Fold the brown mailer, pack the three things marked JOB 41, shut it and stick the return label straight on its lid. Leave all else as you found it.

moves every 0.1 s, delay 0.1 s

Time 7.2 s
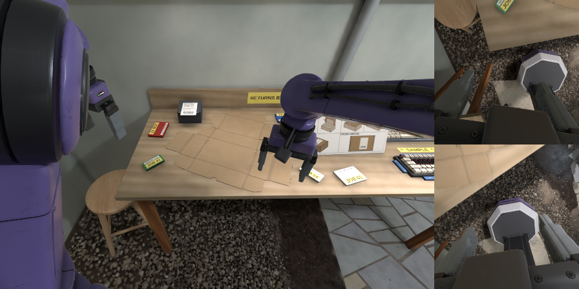C543 R544596333500600500593500464094e563514257 L428575350500600500593500464094e470507278 E521543

hold
R500498500 L500498500
R500493500e500493500 L500493500e500493500
R500486500e500486500 L500486500e500486500
R500479500e500478500 L500479500e500478500
R500473499e500475499 L500473499e500475499
R500469499e500473498 L500469499e499474498
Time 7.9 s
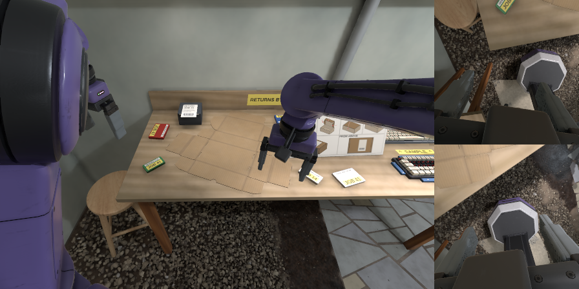C543 R544596333500600500593500464094e563513256 L428575350500600500593500464094e470507278 E521543

R500470500e500474499 L500470500e499474499
R500473500e500475500 L500473500e500475500
R500476500e500475500 L500475500e500475500
R500476500e500475500 L500476500e500475500
R500476500e500475500 L500476500e500475500
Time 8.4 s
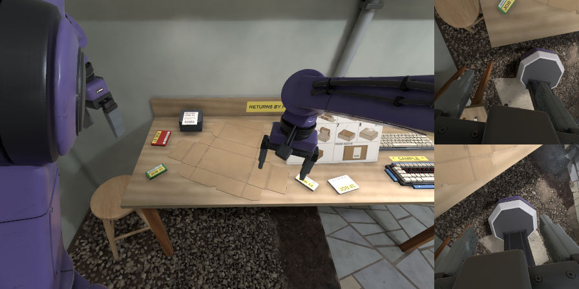C543 R543595333500600500593500464094e563513256 L428573350500600500594500465094e469507278 E521543

R500475500e500475500 L500476500e500475500
R500475500e500475500 L500475500e500475500
R500474500e500475500 L500474500e500475500
R500475500e500475500 L500475500e500475500
R500476500e500475500 L500475500e500475500
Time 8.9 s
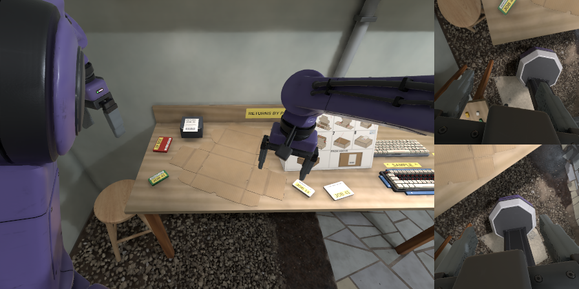C543 R543595333500600500593500464094e563513256 L428573350500600500593500464094e469507278 E521543

R500477500e500475501 L500477500e501475500
R501481500e500476502 L500481500e502476501
R501487500e500482502 L500487500e502482501
hold
hold
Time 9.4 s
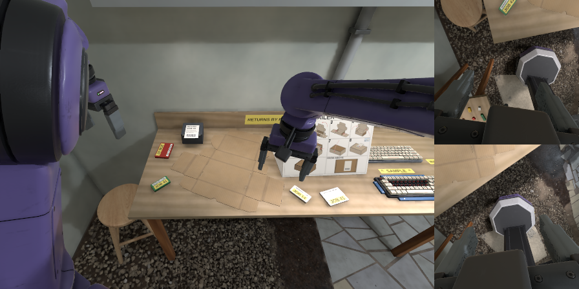C543 R544596334500600500593500464094e563514257 L428575350500600500593500464094e470507278 E521543

hold
hold
L500499499
hold
B500500502
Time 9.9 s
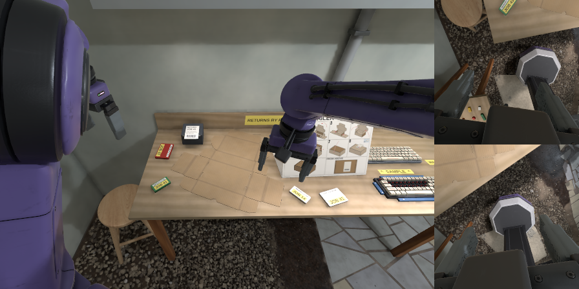C543 R544597333500600500593500464094e563514257 L428575350500600500593500464094e470507278 E521543

B500500511
B500500525
R498500500 B500500540
B500500553
L497501499 B500500564
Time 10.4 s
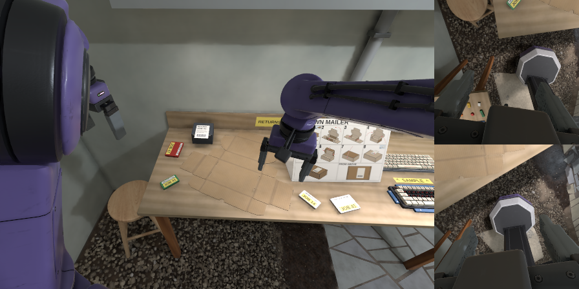C543 R543597333500600500593500464094e563514255 L428575350500600500593500465094e470507278 E521543

R498499500 B499500572
L498500499 B499500576
B500500577
B500500576
R500500500 B500500571
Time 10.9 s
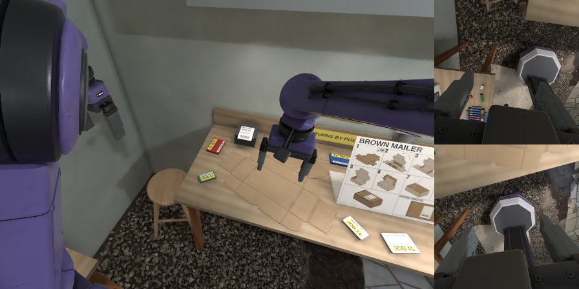C543 R543596334500600500593500464094e564514255 L428575350500600500594500465094e471507279 E521543

B500500563
L501499499 B500500552
L502499499 B500500540
R502500499 B500500524
L503499500 B501500510
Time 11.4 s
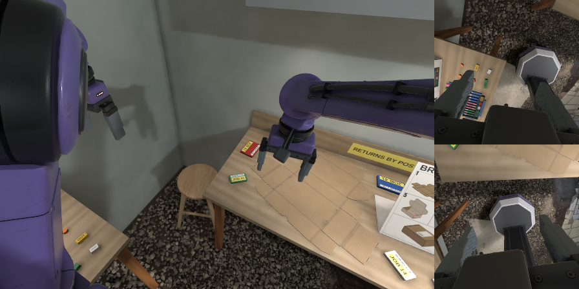C543 R543596333500600500593500464094e564514256 L428575350500600500593500464094e470507278 E521543

R503500500 L503499501 B511500501
R503500500 B526500500
B541500501
B547500502
B544500502
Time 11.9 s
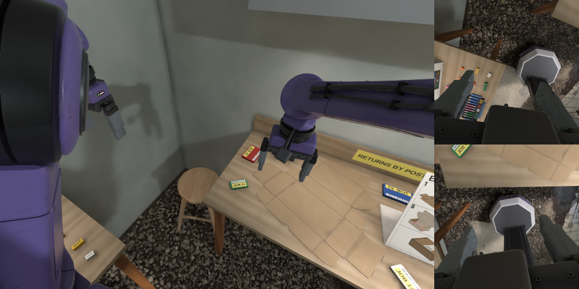C543 R544596334500600500593500464094e562514256 L428575350500600501593500464094e469507277 E521543

B532500502
hold
L497496490 B503500500
hold
B501500500
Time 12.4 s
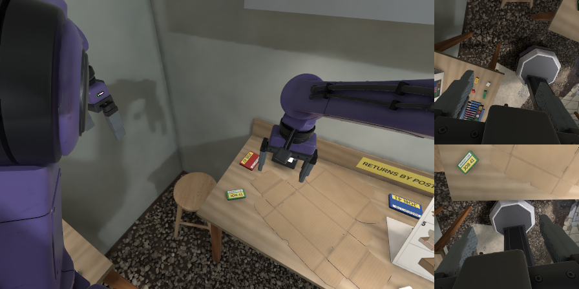C543 R543597333500600500593500464094e563513256 L428575350500600500594500465094e469507277 E521543

B503500500
B505500500
B506500500
B507500500
B507500501
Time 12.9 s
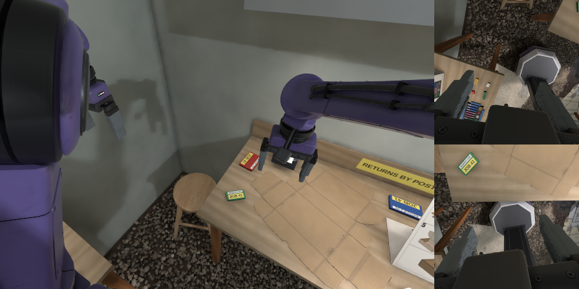C543 R544597333500600499593500464094e563513255 L428575350500600500593500464094e469507276 E521543

B507500501
B508500501
B510500500
B510500500
R500500500 B510500500
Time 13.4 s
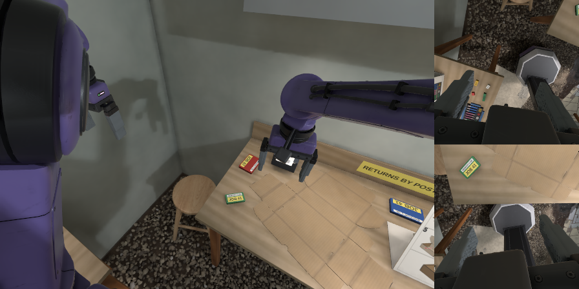C543 R544597333500600500593500464094e563514256 L428575350500600500593500465094e469507277 E521543

B510500501
B511500501
B511500501
B512500500
B512500500
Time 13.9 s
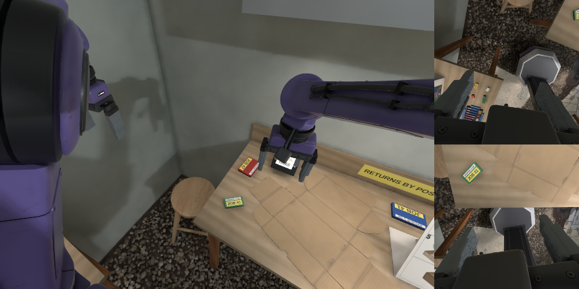C543 R544597333500600500593500464094e563514257 L428575350500600500593500464094e470507278 E521543

B512500501
B511500501
B511500501
B510500500
B510500500
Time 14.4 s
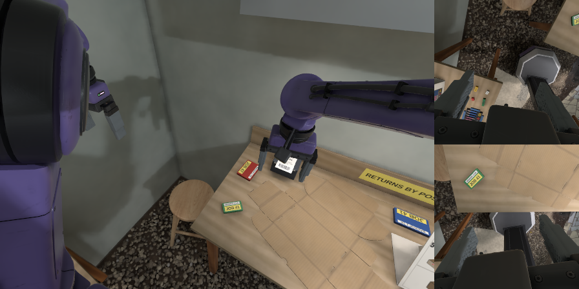C543 R544596333500600500593500464094e563514256 L428575350500600500593500464094e469507278 E521543

B510500500
B510500501
B509500501
B508500501
B508500500
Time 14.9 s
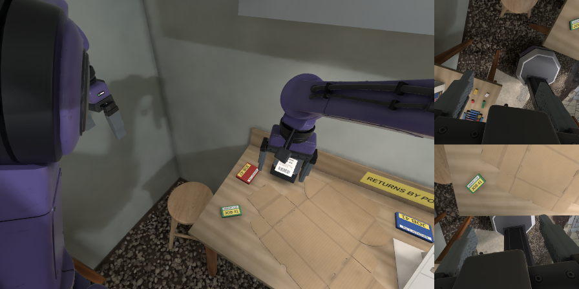C543 R543597333500600500593500464094e563514256 L428575350500600500593500465094e469507277 E521543

B507500500
B506500500
B505500500
B504500500
B503500500
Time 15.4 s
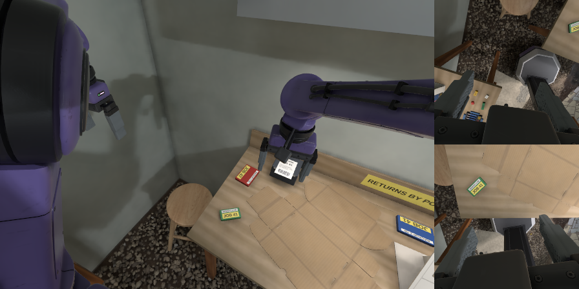C543 R544597333500600500593500464094e563514256 L428575350500600500593500465094e469507278 E521543

hold
B501500500
hold
hold
hold
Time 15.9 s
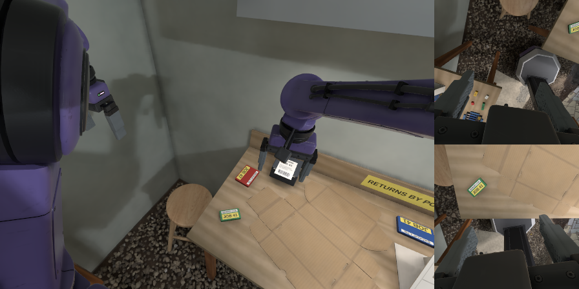C543 R544597333500600500593500464094e563514257 L428575350500600500593500465094e470507278 E521543

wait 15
B500500499
B501500495
B501500493
hold
hold
hold
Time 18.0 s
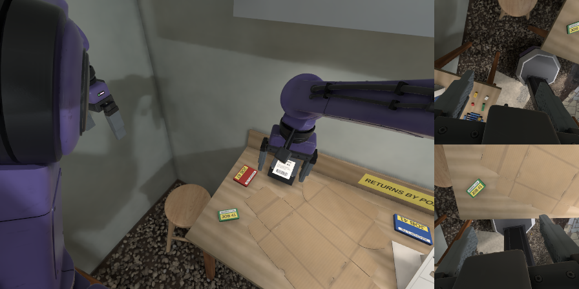C543 R544597333500600500593500464094e563514256 L428575350500600500593500464094e469507278 E521543

hold
hold
hold
hold
hold
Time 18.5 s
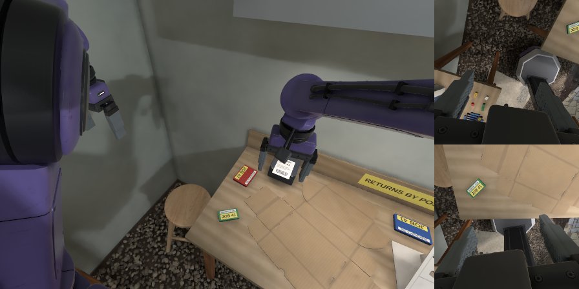C543 R544597333500600500593500464094e563514257 L428575350500600500593500464094e470507278 E521543

hold
hold
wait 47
B501500501
hold
hold
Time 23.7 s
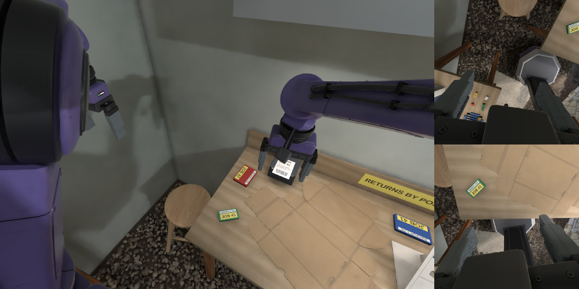C543 R544596333500600500593500464094e563514257 L428575350500600500593500464094e470507278 E521543

hold
hold
hold
hold
hold
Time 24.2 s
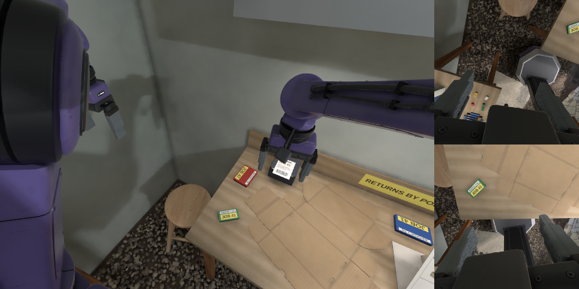C543 R544596333500600500593500464094e563514257 L428575350500600500593500464094e470507278 E521543

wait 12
E499501
E488515
E467542
E442572
E427592
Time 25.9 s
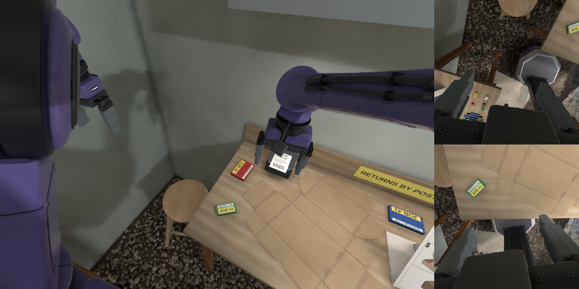C546 R539596336500600500595500468094e562513260 L424574348500600500595500468094e468506277 E518546

E429589
E449565
hold
hold
hold
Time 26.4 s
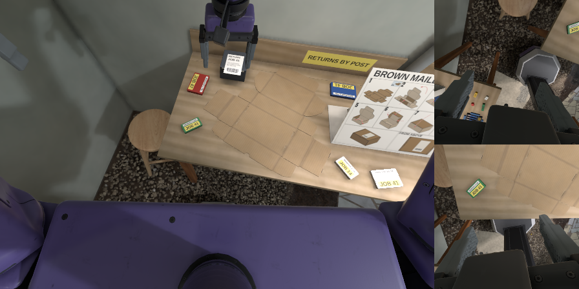C568 R506590349500600500600500498094e551507284 L392569326500600500600500499094e456501272 E501568

hold
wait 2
E500499
E500487
E500466
E500446
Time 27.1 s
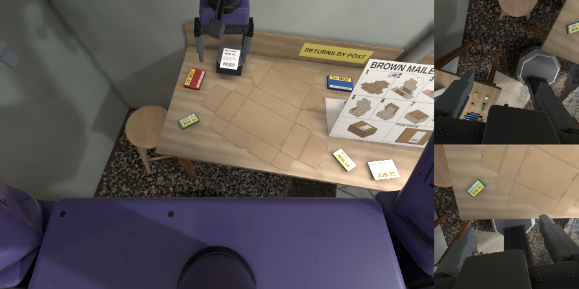C568 R505590349500600500600500500094e550507285 L391569324500600500600500500094e455501271 E500568

E500444
hold
hold
hold
hold
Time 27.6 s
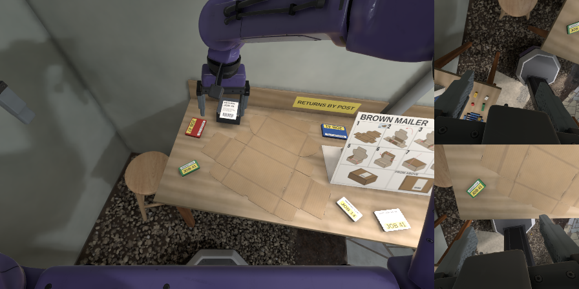C555 R505593345500600500600500500094e550510280 L391572320500600500600500500094e455504267 E500555

hold
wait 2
L507497490486500500500
L513493481473500500500
L518490475463500500500
L518488474461500500500e502514526
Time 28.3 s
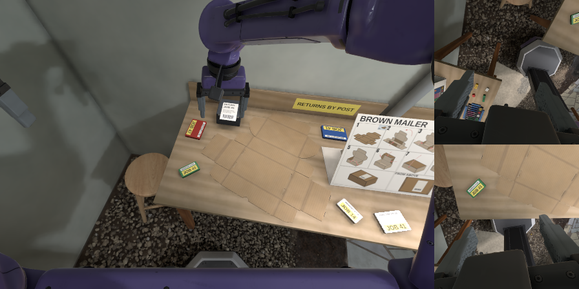C555 R505593345500600500600500500094e550510281 L394571317500599486600500500094e456505270 E500555

L519487474460500500500e498512524
L517486475462500500500e495510519
L511490483473500500500e494505512
Le496503506
hold
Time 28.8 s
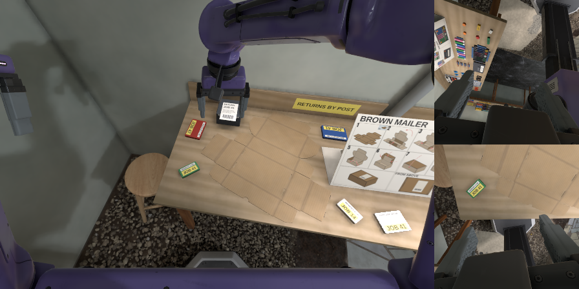C555 R505593345500600500600500500094e550510280 L401565306500577436600500500094e455509278 E500555

hold
hold
B499500500
B491500500
L500500499 B476500500
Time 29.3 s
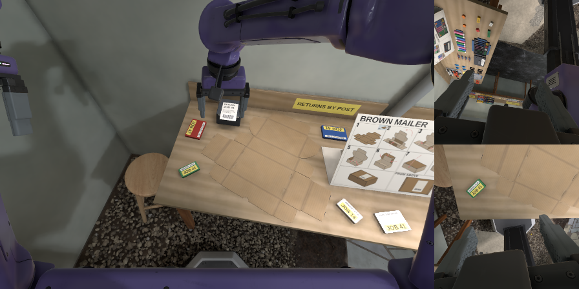C556 R505593345500600500600500500094e550510279 L401565306500574433600500500094e454509278 E500555

B460500500
B449500500
B444500501
B447500501
B457500500
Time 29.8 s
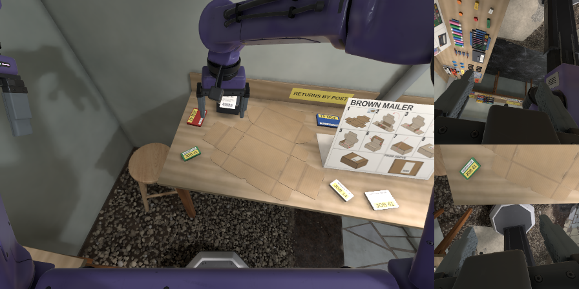C555 R505593346500600500600500500094e550510282 L401565306500575434600500500094e454510281 E500555

B472500500
hold
hold
hold
hold
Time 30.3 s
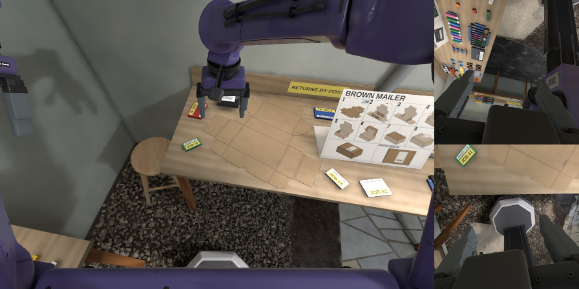C555 R505593345500600500600500500094e550510280 L401565306500574433600500500094e454509279 E500555

hold
hold
hold
hold
hold
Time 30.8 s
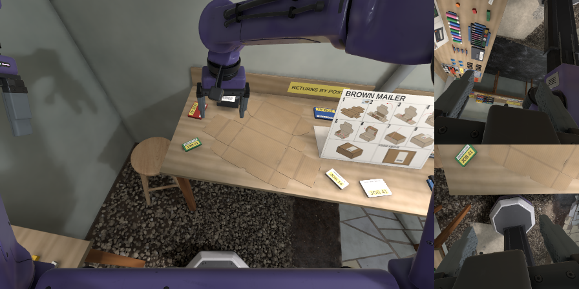C555 R505593345500600500600500500094e550510281 L401565306500574433600500500094e454510280 E500555

hold
hold
hold
B502500493
B507500478
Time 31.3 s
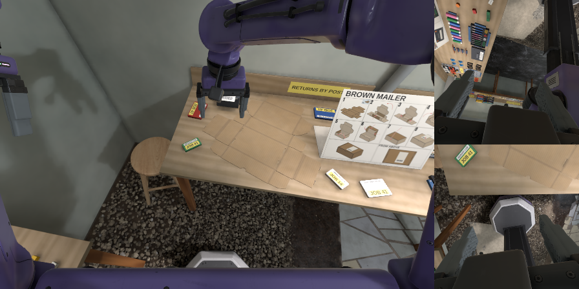C555 R505593345500600500600500500094e550510281 L401565306500574433600500500094e454510279 E500555

L501500502 B513500459
R503501503 B519499444
L504500505 B521499436
R504501502 B521499436
B518499445
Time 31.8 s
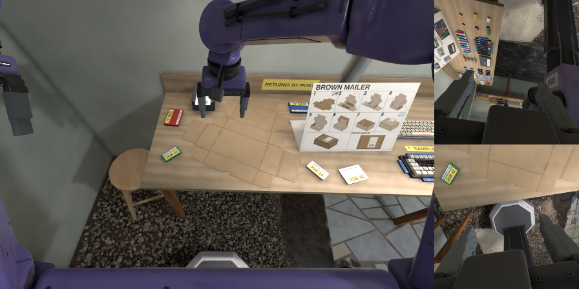C555 R505593345500600500600500500094e549510280 L401565306500574433600500500094e453510276 E500555

B514499459
R498498497 B507500478
L497500496 B503500494
R496499498 L497500496 B502500500
B504500498
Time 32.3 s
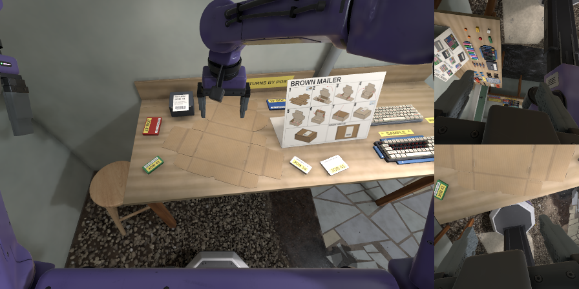C555 R505593345500600500600500500094e550510280 L401565306500574433600500500094e454510279 E500555

B507500495
B509500494
R502501502 B510500493
B510500492
B510500492
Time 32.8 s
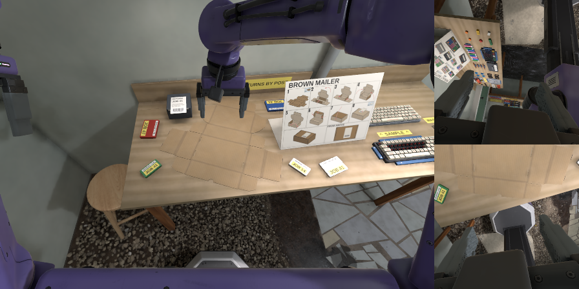C555 R505593345500600500600500500094e550510280 L401565306500574433600500500094e454509278 E500555

B509500493
B507500495
B506500496
hold
hold
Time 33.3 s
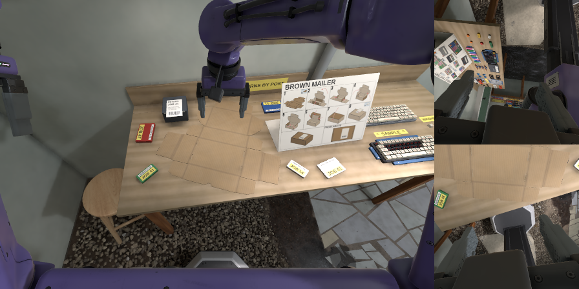C555 R505593345500600500600500500094e550510280 L401565306500574433600500500094e454510279 E500555

hold
hold
hold
hold
hold
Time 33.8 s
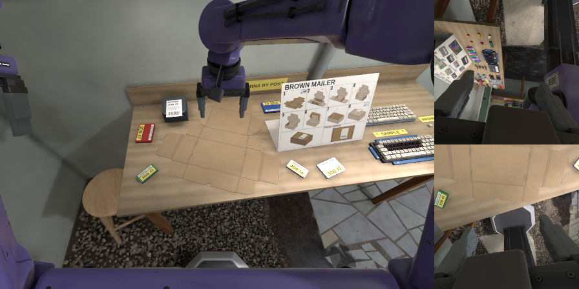C555 R505593345500600500600500500094e550510280 L401565306500574433600500500094e454510279 E500555

hold
hold
hold
hold
hold
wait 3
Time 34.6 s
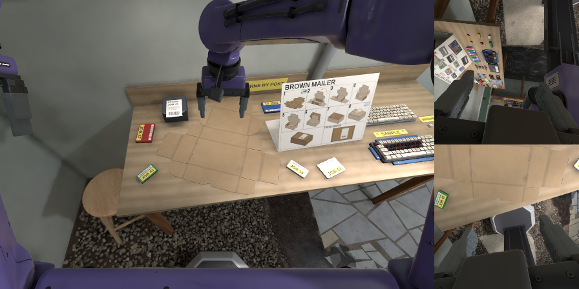C555 R505593345500600500600500500094e550510280 L401565306500574433600500500094e454510279 E500555

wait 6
E500499
E500487
E500463
E500429
E500396
E500369
